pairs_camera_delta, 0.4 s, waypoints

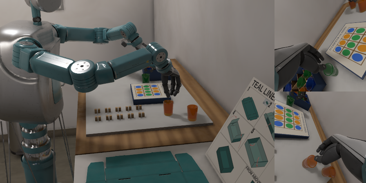R 138 8 1459, 4 94 34, 68 -28 68, 13, tips 15 33 124, 21 61 125, 4 61 125. L 59 -114 1802, 4 94 34, -97 -5 23, 14, tips 15 -33 124, 22 -62 125, 4 -61 125. Base. Camera 613, -3 -94 -34

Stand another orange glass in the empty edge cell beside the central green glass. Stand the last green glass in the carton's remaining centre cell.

R: position x=+1 y=+15 z=+5 grip=-3 thumb thumb_x=+0 thumb_y=+3 thumb_z=+0 index index_x=+0 index_y=-3 index_z=+0 middle middle_x=+0 middle_y=-2 middle_z=+1 | L: position x=+1 y=+14 z=+6 rotation rx=+0.0 ry=-0.5 rz=-0.2 grip=-3 thumb thumb_x=+0 thumb_y=-3 thumb_z=+0 index index_x=-1 index_y=+2 index_z=+0 middle middle_x=+0 middle_y=+2 middle_z=+0
